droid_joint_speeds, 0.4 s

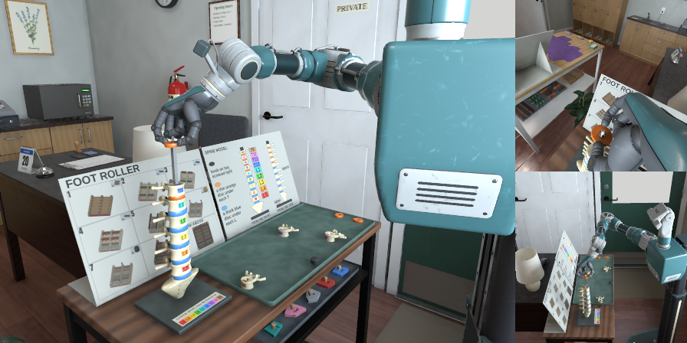R joints 104 60 -95 126 68 -61 89, 510 -85 371, 5 44 -90, 99 -12 0, 14, tips 17 27 107, 17 66 108, 6 45 62, -10 43 56, -22 42 51. Torso joints 741. Base. Camera 105 553 522, 31 -91 -27, -95 -33 -1

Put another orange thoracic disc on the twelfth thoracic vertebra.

[-0.24, 0.01, -0.18, 0.04, -0.42, 0.19, 0.18, 1.00, 0.000, 0.000, 0.000, 0.000, 0.000, 0.000, 0.000, 0.000, 0.000, 0.000, 0.000, 0.000, 0.000, 0.000, 0.000, -0.002, 0.000, 0.000, 0.000]
